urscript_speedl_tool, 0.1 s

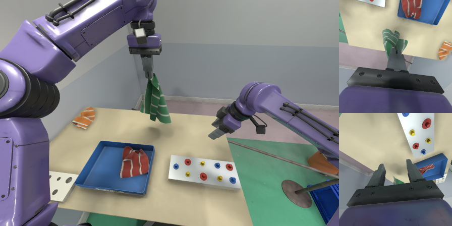R 191 387 295, -31 94 15, -44 0 -90, 58. L -75 188 403, 0 100 -1, -99 0 10, 2. Base. Head 3 44. Camera 1396, 0 70 72, 100 0 0

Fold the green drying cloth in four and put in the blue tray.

speedl(in_tool([0.000, 0.000, 0.000, 0.00, 0.00, 0.00]), a=5) # right
rq_move(97) # right
speedl(in_tool([0.000, 0.000, 0.000, 0.00, 0.00, 0.00]), a=5) # left
rq_move(255) # left
set_base([0.000, 0.000, 0.00])
set_head([0.00, 0.00])
